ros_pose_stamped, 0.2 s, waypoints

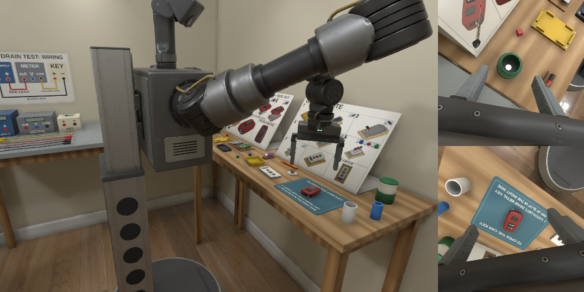R 394 -320 134, 0 0 -100, -72 69 0, 110. L 469 560 97, 22 -52 -83, -92 -39 0, 70. Base. Camera -163 -807 412, 42 85 -32, 90 -44 2
right_pose: {position: {x: 0.3939, y: -0.3202, z: 0.1340}, orientation: {x: 0.391, y: -0.920, z: 0.001, w: 0.000}}
right_gripper: {position: 0.1100}
left_pose: {position: {x: 0.4690, y: 0.5600, z: 0.0969}, orientation: {x: 0.796, y: -0.529, z: 0.245, w: 0.165}}
left_gripper: {position: 0.0700}
base: {forward: 0.0000, left: 0.0000, turn_left: 0.000}

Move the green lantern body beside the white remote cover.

right_pose: {position: {x: 0.3939, y: -0.3204, z: 0.1341}, orientation: {x: 0.391, y: -0.920, z: 0.001, w: 0.000}}
left_pose: {position: {x: 0.4709, y: 0.5577, z: 0.0927}, orientation: {x: 0.796, y: -0.528, z: 0.246, w: 0.163}}
